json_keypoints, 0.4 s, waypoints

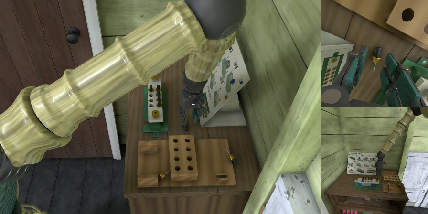R 639 -500 900, 7 4 -100, -51 86 0, 36. Base. Camera -163 -662 1852, 63 22 -74, 33 -94 0
{"arm": {"points": [630.7, -504.6, 1019.4, 653.4, -523.9, 899.8, 625.1, -475.6, 899.7]}, "base": [0.0, 0.0, 0.000]}

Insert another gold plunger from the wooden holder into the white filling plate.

{"arm": {"points": [625.2, -507.5, 1012.9, 646.8, -519.9, 893.4, 623.4, -481.6, 893.7]}, "base": [-0.2, 0.0, -0.001]}
